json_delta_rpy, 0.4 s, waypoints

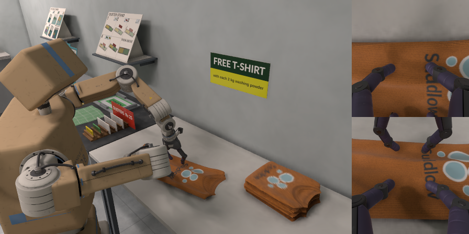R 410 124 831, 65 51 -56, 62 -79 0, 49, tips 0 -33 146, 0 32 147. L 484 184 834, 21 17 -96, 62 -78 0, 49, tips 0 33 146, 0 -32 147. Base. Camera 206 -847 1579, 24 87 -44, 96 -29 -5

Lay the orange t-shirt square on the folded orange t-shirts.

{"right": {"position": {"x": -0.5, "y": 0.6, "z": -15.7}, "rotation": {"roll": 0.2, "pitch": -0.2, "yaw": 0.0}, "thumb": {"thumb_x": 0.0, "thumb_y": -0.6, "thumb_z": 0.3}, "index": {"index_x": 0.0, "index_y": 0.5, "index_z": -0.2}}, "left": {"position": {"x": 0.1, "y": 0.3, "z": -15.4}, "rotation": {"roll": -0.1, "pitch": -0.1, "yaw": 0.0}, "thumb": {"thumb_x": 0.0, "thumb_y": 0.5, "thumb_z": 0.2}, "index": {"index_x": 0.0, "index_y": -0.8, "index_z": -0.5}}}
